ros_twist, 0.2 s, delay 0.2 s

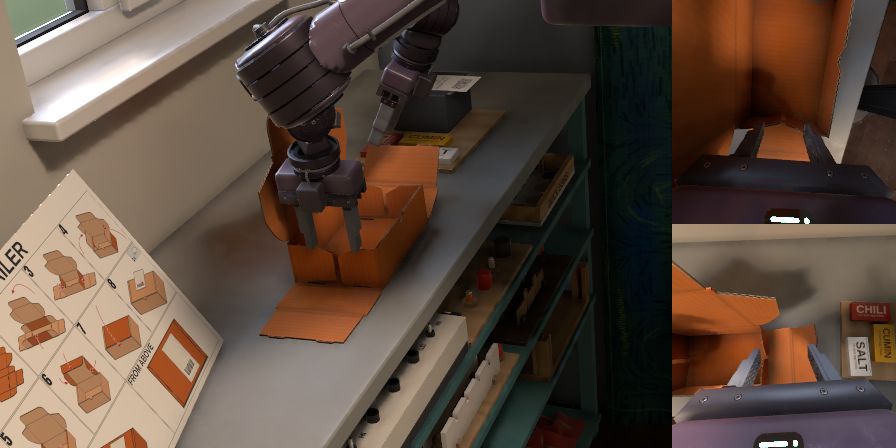R 486 -138 136, 45 8 -89, 16 -99 -1, 66. L 444 117 74, 3 -14 -99, -99 -14 -1, 55. Base. Camera -320 1284 774, 49 -76 -44, -87 -48 -14

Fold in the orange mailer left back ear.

right_twist: {linear: {x: 0.037, y: -0.218, z: -0.083}, angular: {x: 0.20, y: -0.35, z: 0.11}}
right_gripper: {position: 0.066}
left_twist: {linear: {x: -0.001, y: -0.003, z: 0.001}, angular: {x: 0.00, y: 0.00, z: 0.00}}
left_gripper: {position: 0.056}
cmd_vel: {linear: {x: 0.000, y: 0.000}, angular: {z: 0.00}}
